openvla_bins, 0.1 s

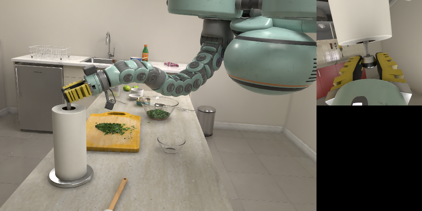R -273 -34 800, -87 39 -30, 43 29 -86, 28. Camera 504, 7 -95 -29

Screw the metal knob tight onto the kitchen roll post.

128 128 128 127 142 133 13
